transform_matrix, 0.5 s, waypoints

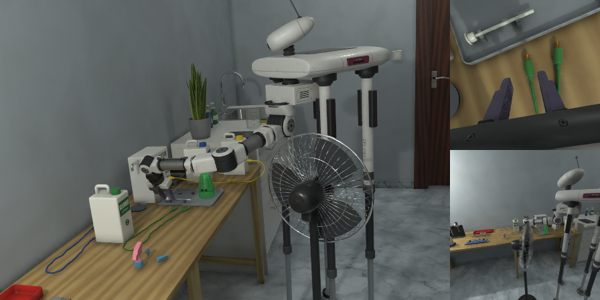R 704 -283 74, -42 -25 -87, -52 86 1, 36. Base. Camera 1477 1562 786, -50 -83 -25, -84 53 -9
matrix: -0.745 -0.515 -0.424 0.704 -0.451 0.857 -0.249 -0.283 0.492 0.006 -0.871 0.074; gripper: 0.036
base: 0.000 0.000 0.000

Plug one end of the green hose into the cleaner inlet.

matrix: -0.749 -0.506 -0.427 0.703 -0.443 0.862 -0.245 -0.282 0.492 0.006 -0.871 0.064
